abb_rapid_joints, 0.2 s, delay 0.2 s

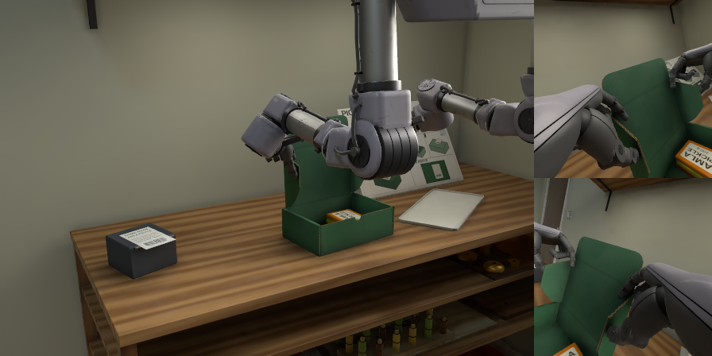R joints -13 -2 112 53 -54 -38, 430 -96 197, 22 54 -81, 80 37 47, 28, tips 15 17 125, 23 77 126, 5 44 75, -11 41 66, -27 37 60. L joints -15 2 114 53 -52 -35, 424 120 198, 24 -52 -82, -82 34 -46, 29, tips 15 -17 125, 23 -77 125, 5 -44 74, -11 -40 66, -27 -38 59. Torso joints 611. Base. Camera -658 817 525, 83 -48 -27, -51 -86 -3
T_ROB_R: MoveAbsJ [-12.8,-1.8,112.2,53.1,-54.2,-37.7], vmax, fine, tool0;
T_ROB_R: g_MoveTo 28.5;
T_ROB_R: Set_thumb [15.2,16.7,124.5];
T_ROB_R: Set_index [23.2,76.8,125.5];
T_ROB_R: Set_middle [5.0,43.6,74.7];
T_ROB_R: Set_ring [-11.3,40.5,66.3];
T_ROB_R: Set_little [-27.0,37.3,59.9];
T_ROB_L: MoveAbsJ [-14.7,1.7,114.0,53.4,-51.7,-34.8], vmax, fine, tool0;
T_ROB_L: g_MoveTo 28.8;
T_ROB_L: Set_thumb [14.9,-16.6,125.0];
T_ROB_L: Set_index [23.2,-77.1,125.4];
T_ROB_L: Set_middle [5.0,-43.6,74.2];
T_ROB_L: Set_ring [-11.3,-40.2,65.8];
T_ROB_L: Set_little [-27.1,-37.7,59.2];
Set_torso [610.7];
Set_base [0.0,0.0,0.0];

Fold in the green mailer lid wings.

T_ROB_R: MoveAbsJ [-7.0,-0.2,111.1,50.2,-66.9,-43.3], vmax, fine, tool0;
T_ROB_R: Set_thumb [15.8,17.4,124.2];
T_ROB_R: Set_index [23.3,76.6,125.5];
T_ROB_R: Set_middle [5.0,43.6,74.8];
T_ROB_R: Set_ring [-11.3,40.5,66.4];
T_ROB_R: Set_little [-27.0,37.3,60.0];
T_ROB_L: MoveAbsJ [-8.4,4.2,112.7,52.3,-65.2,-42.4], vmax, fine, tool0;
T_ROB_L: g_MoveTo 28.6;
T_ROB_L: Set_thumb [15.5,-16.6,124.4];
T_ROB_L: Set_index [23.2,-77.2,125.4];
T_ROB_L: Set_middle [5.0,-43.7,73.4];
T_ROB_L: Set_ring [-11.5,-40.5,65.6];
T_ROB_L: Set_little [-27.1,-37.8,59.2];
Set_base [-0.1,-0.2,0.0];
